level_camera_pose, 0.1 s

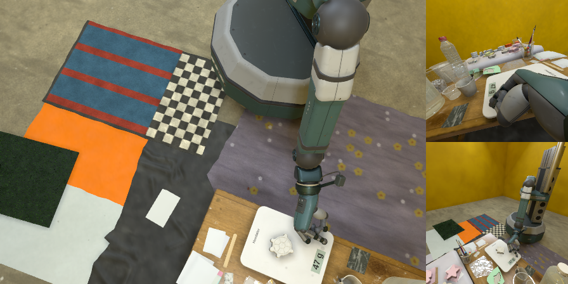R 288 976 33, 59 54 -60, -72 0 -70, 0, tips 21 44 81, 18 46 124, 6 44 74. Camera 1003, -1 95 30, 100 1 0
R572744258559554440428500430000t500500500i500500500m500500500

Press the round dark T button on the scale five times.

R572742259559554440429500430000i499502501
